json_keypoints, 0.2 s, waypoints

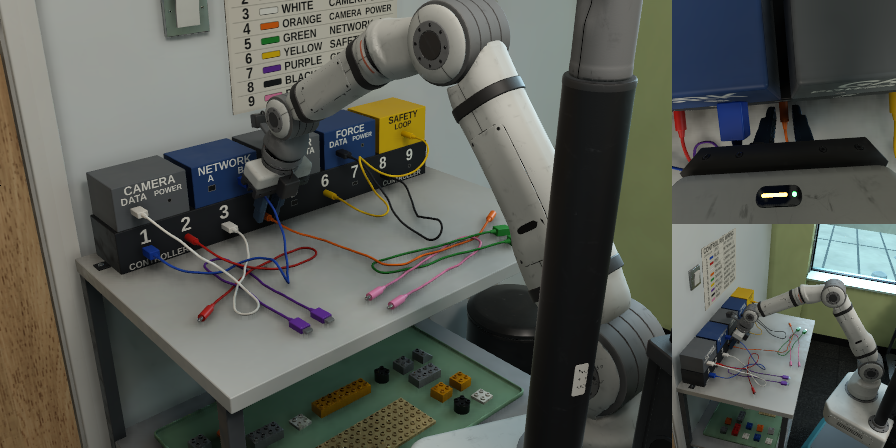R 673 264 39, 40 16 -90, 37 -93 0, 22. Camera -542 491 574, 87 -26 -42, -29 -96 -2
{"arm": {"points": [624.8, 245.0, 146.9, 665.0, 283.5, 38.5, 680.7, 244.6, 38.6]}}

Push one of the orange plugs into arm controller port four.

{"arm": {"points": [622.1, 244.0, 156.7, 662.5, 282.2, 48.3, 678.0, 243.3, 48.4]}}
